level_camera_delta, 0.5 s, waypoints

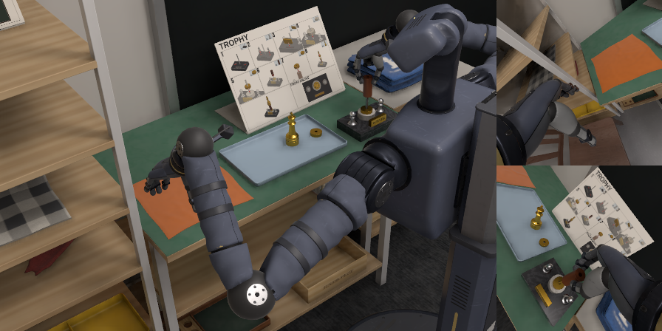R 305 974 1749, -1 100 1, -89 -1 47, 20, tips 16 28 124, 24 63 126, 6 64 125, -10 43 56, -22 42 51. L -213 909 1139, 0 100 0, 71 0 -70, 96, tips 15 12 123, 21 -106 124, 4 -106 125, -13 -107 122, -28 -104 102. Base. Camera 1918, -4 59 81, 100 6 0

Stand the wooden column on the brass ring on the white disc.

R500544500500500500485t500513496i499494498m499491496r500500500l501500499 L500500500 B500500500
